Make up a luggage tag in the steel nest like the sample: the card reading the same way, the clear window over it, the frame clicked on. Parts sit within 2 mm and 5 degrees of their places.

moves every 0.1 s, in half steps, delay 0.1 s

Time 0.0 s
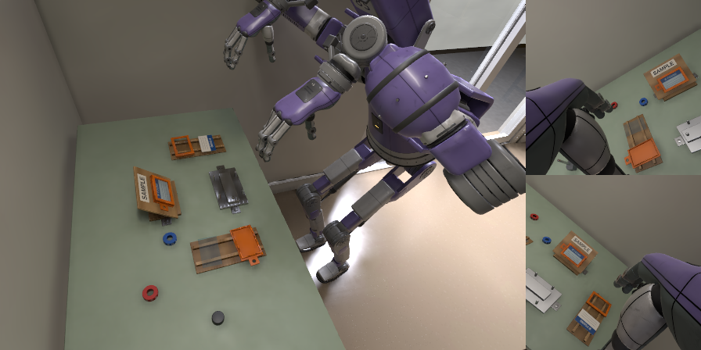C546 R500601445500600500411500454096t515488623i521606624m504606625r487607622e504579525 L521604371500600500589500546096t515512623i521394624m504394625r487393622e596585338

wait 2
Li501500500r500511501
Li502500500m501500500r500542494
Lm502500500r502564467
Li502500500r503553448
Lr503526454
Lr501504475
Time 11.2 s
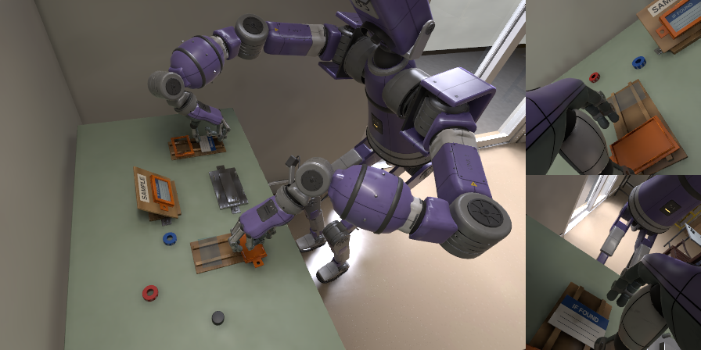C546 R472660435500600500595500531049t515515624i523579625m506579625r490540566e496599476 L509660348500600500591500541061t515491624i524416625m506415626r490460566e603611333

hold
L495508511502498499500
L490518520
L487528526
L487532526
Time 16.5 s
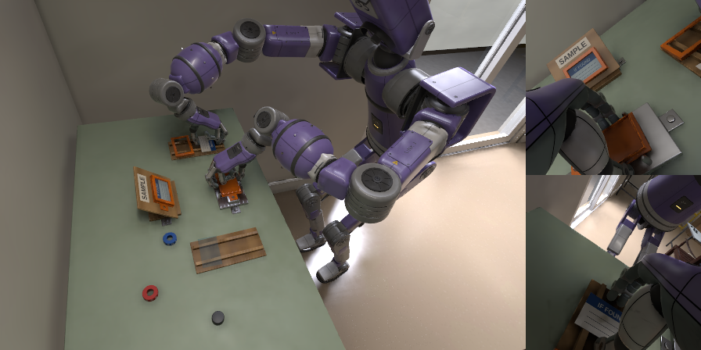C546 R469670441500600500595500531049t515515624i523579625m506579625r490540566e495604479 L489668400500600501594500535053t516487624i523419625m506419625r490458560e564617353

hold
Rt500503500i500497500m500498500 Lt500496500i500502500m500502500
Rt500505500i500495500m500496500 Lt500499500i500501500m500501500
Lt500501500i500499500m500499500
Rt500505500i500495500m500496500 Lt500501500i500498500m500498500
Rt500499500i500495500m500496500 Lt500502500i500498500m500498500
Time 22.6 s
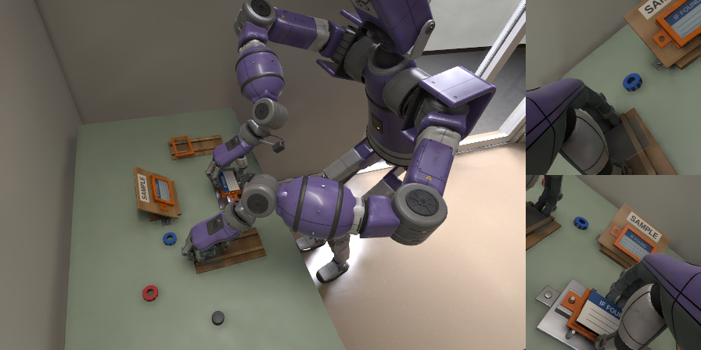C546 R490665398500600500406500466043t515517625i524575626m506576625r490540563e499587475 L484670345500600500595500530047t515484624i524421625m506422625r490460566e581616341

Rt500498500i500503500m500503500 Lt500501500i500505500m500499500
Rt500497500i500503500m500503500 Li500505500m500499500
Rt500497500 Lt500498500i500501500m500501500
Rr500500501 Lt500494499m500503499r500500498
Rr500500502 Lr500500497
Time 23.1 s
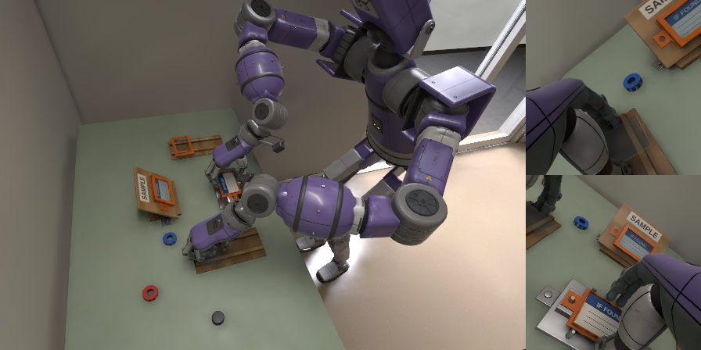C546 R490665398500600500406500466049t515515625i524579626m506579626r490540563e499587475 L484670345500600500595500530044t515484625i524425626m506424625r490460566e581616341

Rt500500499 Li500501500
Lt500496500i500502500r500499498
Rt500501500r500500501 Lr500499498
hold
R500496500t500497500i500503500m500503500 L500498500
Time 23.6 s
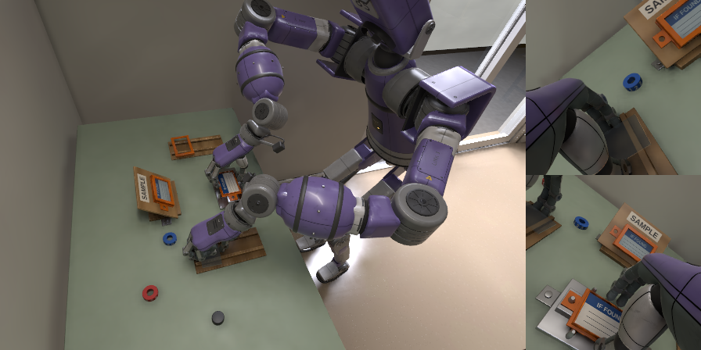C546 R490665398500600500406500466050t515514624i524579626m506579626r490540565e499587475 L484670345500600500595500530042t515482624i524425626m506425625r490459563e581616341

R498482501t500494500i500506500m500506500 L500486500
R493464505m500505500 L501468502500498500500
R479456522500498500500 L502446513
R461460542 L503436532500498500500
R443474561500498500500e492484572 L505446563500498500500e493472500
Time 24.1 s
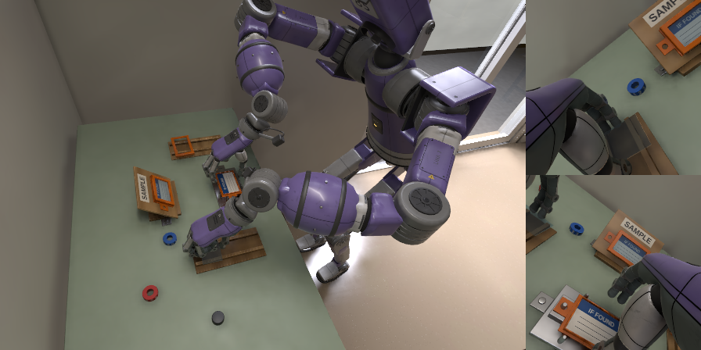C546 R488659399500600500406500465060t515509625i524585626m506585625r490540566e499584478 L484665346500600500595500531042t515482625i524425626m506425625r490459562e582614340

R434490569e493494576 L509466589e486478505
R429498576e494502581 L513486604500498500500e480490510
R429500576500498500500e497506578 L512496610e472498515
R429500576 L511500612500498500500e463498521
R430500574 L512500607
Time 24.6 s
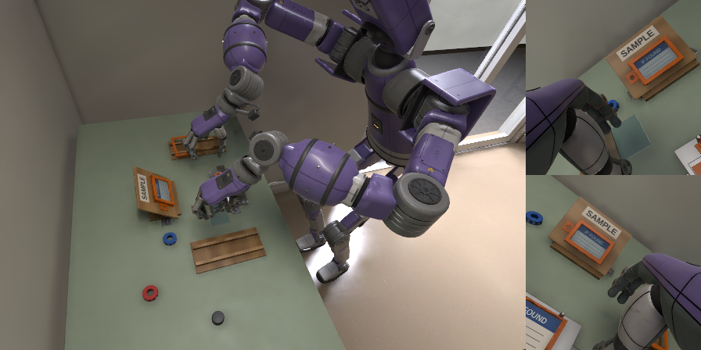C546 R472656416500600500407500464061t515509625i524585626m506585625r490540566e497582497 L486657368500600500595500533042t515482625i524425626m506425625r490459562e578610342

R429504576500498500500e501532573 L513502608502498499500
R430508574e503536569 L512508607502498499500
R438512564e505528555 L509516589500498500500t501496499i499502499m500502500
R450514553 L508526563499498498500
R465512537 L503530532
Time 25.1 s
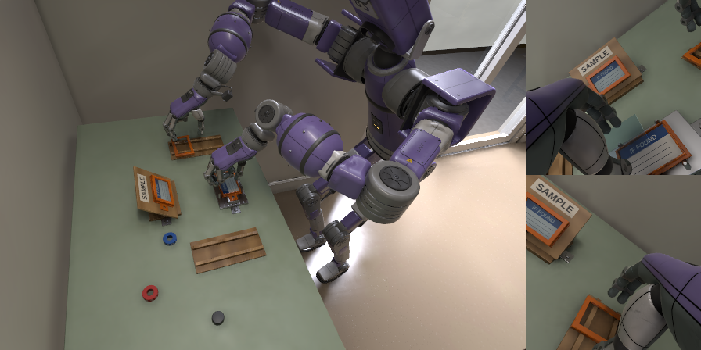C546 R456657433500600499407500463061t515509625i524585626m506585625r490540566e498588514 L489657392500600500594500534042t515482625i524425626m506425625r490459562e567611349

R477512526500498500500 L501528512502498499500
R488508511 L500516500
R495504503
hold
hold
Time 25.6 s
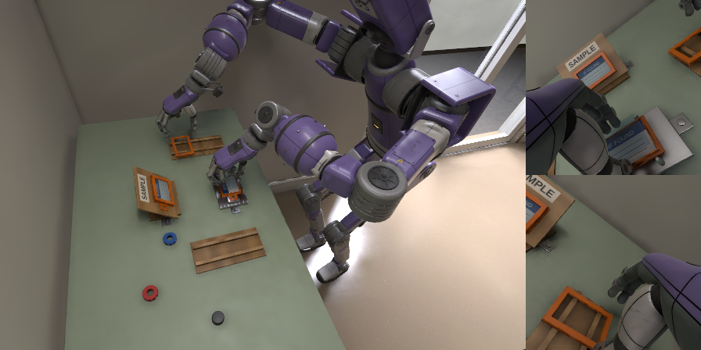C546 R449660440500600499408500462061t515509625i524585626m506585625r490540566e498591518 L490663398500600500593500536042t516482624i523425625m506425625r490459562e565614351

R505508489 L500504503495502496500
R509518479 L500508503491502494500
R510528473 L500510503492502496500
R507532475 L500508500
R506532481
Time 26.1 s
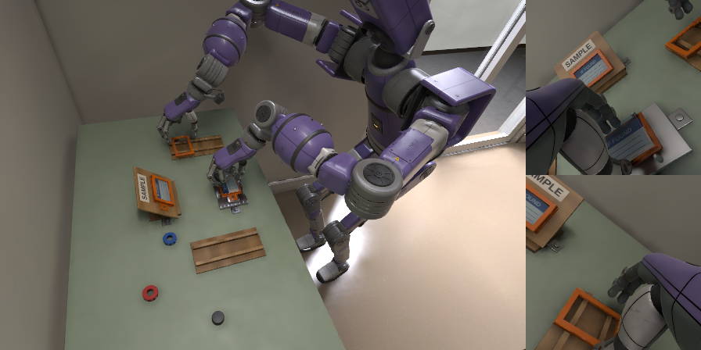C546 R450664436500600500408500462061t515509625i524585626m506585625r490540566e497592515 L490665398503600496594499535042t516482624i523425625m506425625r490459562e563614353

R503528490 L500502500
R502522496 L500502500
R500516500
hold
hold
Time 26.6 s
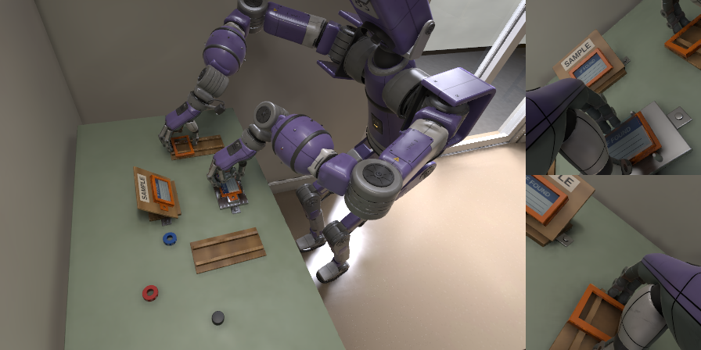C546 R451670435500600500408500462061t515509625i524585626m506585625r490540566e496595512 L490665398503600496594499535042t516482624i523425625m506425625r490459562e563614353

hold
L500502500500502500500
L497502500500504500500
hold
hold
hold
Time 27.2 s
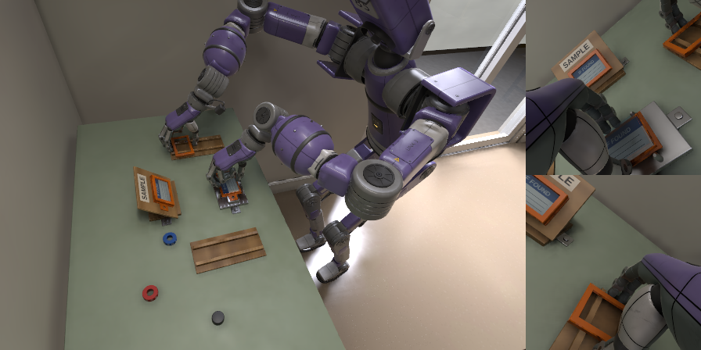C546 R451669434500600499408500462061t515509625i524585626m506585625r490540566e496595512 L490665398503600496594499533042t516482624i523425625m506425625r490459562e564614353

Rt500505500i500496500m500495500 Lt500498500i500501500m500501500
Lt500499500i500501500m500500501
Rt500505500i500496500m500495500 Lt500501500i500499500m500499500
Rt500499500i500495500m500498500 Lt500502500i500498500m500498500
Rt500499500i500495500m500500499 Lt500502500i500497500m500498499
Rt500501500i500500499m500499500 Li500498500
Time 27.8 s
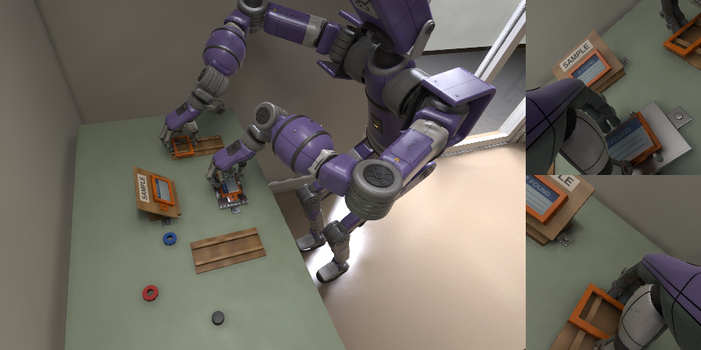C546 R451669435500600499408500462054t515511625i524580626m506580626r490540566e496595512 L490665398503600496594499533045t515483624i523423625m506423625r490459562e564614353

Rt501508499i500500499m500497499r500500499 Lt500501500i500499500m500499500r500500501
Rt501509500r500500497 Lt500501500m500499500r500501503
Ri499497500m500496499
Ri499496500r500500497 Lr500501503
Rt500506499m500495499r500500497
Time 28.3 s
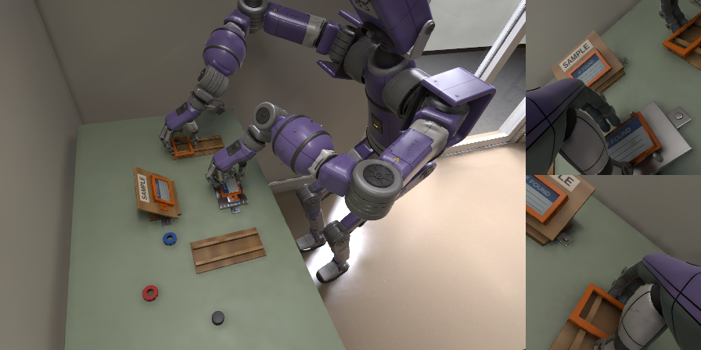C546 R451669435500600499408500462052t515513625i524581625m506580625r490540563e496595512 L490665398503600496594499533048t515485624i523422625m507422625r490460564e564614353

hold
Rm500496500r500500497 Lr500500501
R500492500 L500490500i500499500
R500476500 L502472499
R505456494r500501499 L507454485501500502500
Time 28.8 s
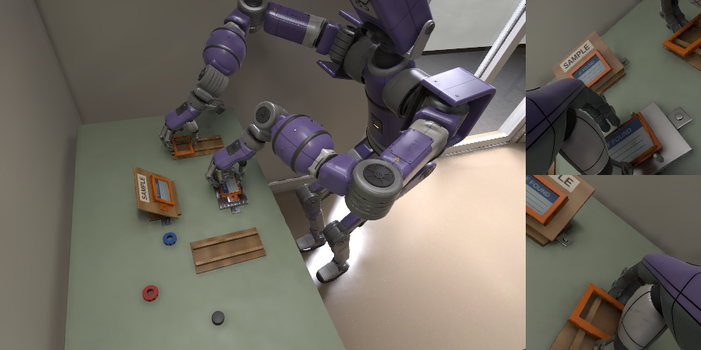C546 R451668434500600499408500462052t515512624i523580625m506580625r490540559e496595512 L489664398503600496594499533048t515485624i523422625m507421625r490460566e564614353

R518442484e505466494 L515448462e529468472
R536444464 L524450437503498500500
R558460444 L532460418503498500500
R575482429500502500500 L535470408503498500500
R580492423 L535474404
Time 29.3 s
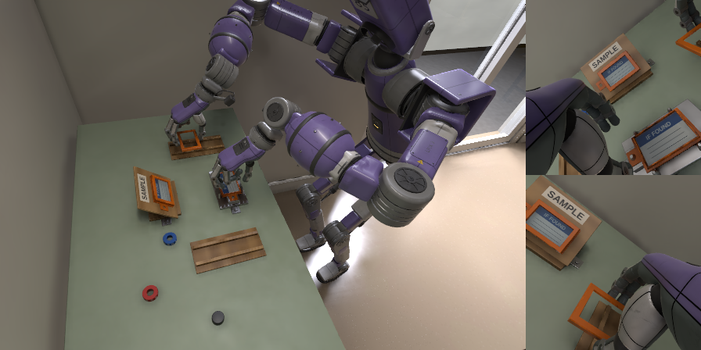C546 R459657426500600499408500462052t515512624i523580625m506580625r490541559e497588509 L495653385502600497594499534049t515485624i523421625m507421625r490460566e572608345

R581500425 L535474404501500502500e581486459
R582500422 L536474403503498500500e582486464
R580502423 L535476411503498500500e575486471
R581508425 L530482422503498500500
R568516437e510498421 L521484440
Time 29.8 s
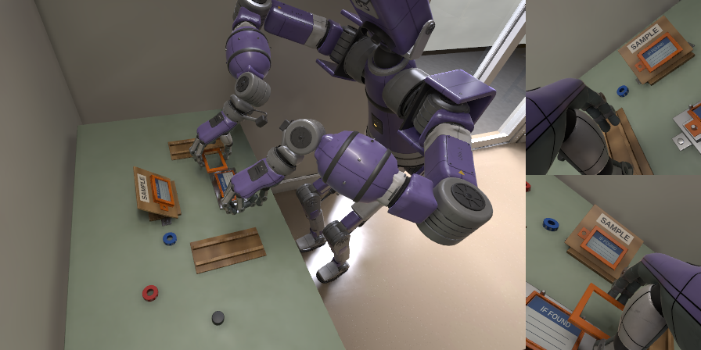C546 R480657407500600499407499463052t515512624i523580625m506580625r490541558e496586491 L504646361501600499594500535049t515485624i523421625m507421625r490460566e592606336

R550530452e507510438 L514488458
R529536472e504516460 L510494476
R513534488
R502522499 L502500499501498502500
hold
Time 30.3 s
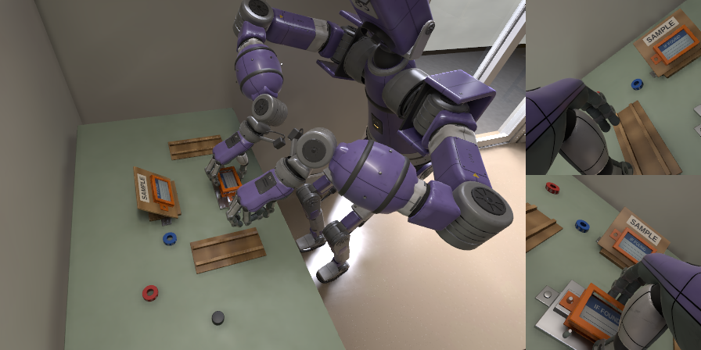C546 R490664398500600499407500463052t515512624i523580625m506580625r490541558e498588477 L507644354500600500594500535049t515485624i523421625m507421625r490460566e599605334

L500500500500500500500
R500500500
Rt499507500i500497500m500496499r500501499
R500502500500502500500
R500506500
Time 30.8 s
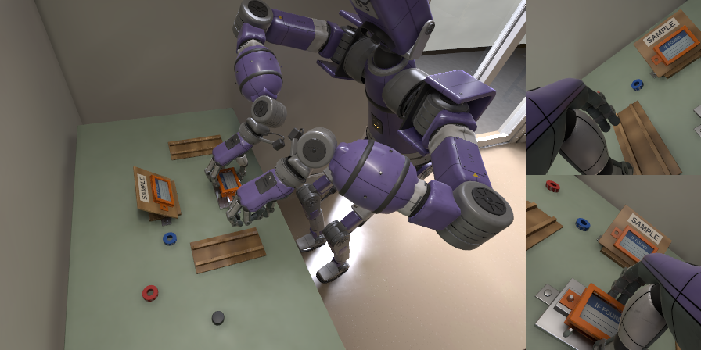C546 R490665398500600499407499463052t515512624i524580625m506579625r490542558e497589477 L507644354500600500594500535049t515485624i523421625m507421625r490460566e600605334

R498508501
R498508501
R500506500
R500506500
hold
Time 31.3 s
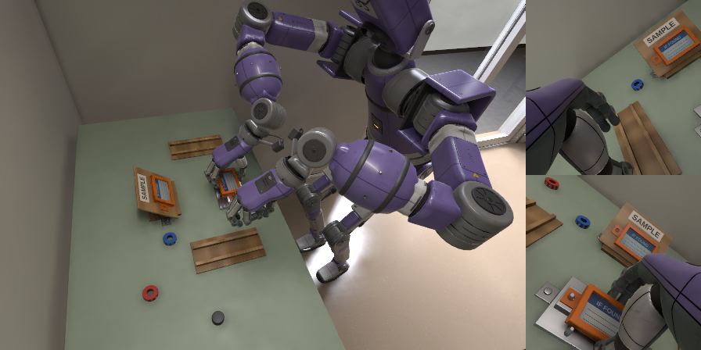C546 R489666398500600499407499464052t514512624i524580625m506579625r490542558e497590477 L507644354500600500594500535049t515485624i523421625m507421625r490460566e600605334

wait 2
Rt500504500i500499500m500498500
Rt499500500i500499500m500499500
Rt500499500i500501500m500501500
Rt500498500i500502500m500502500
Rt500498500i500503500m500503500
Rt500497500i500503500m500503500
Rt500499500m500503500r500499502
Rr500499505
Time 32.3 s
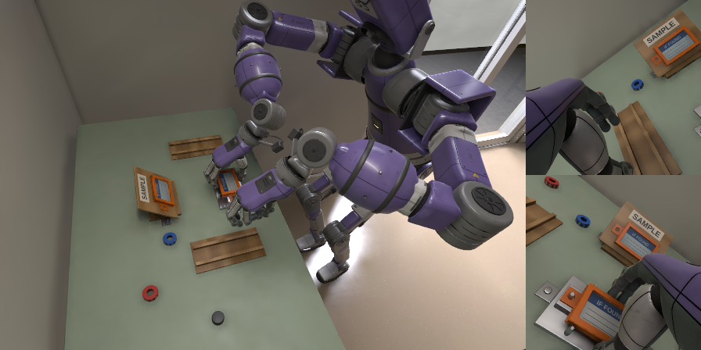C546 R489667398500600499407499464059t514509625i524583625m506583625r490542558e497590477 L507644354500600500594500535049t515485624i523421625m507421625r490460566e600605334

R500494500t501500500i500501500r500499506
R500486500r500499505
R500480497501502502500t501500500r500499504
R500484497
R500490497501502502500
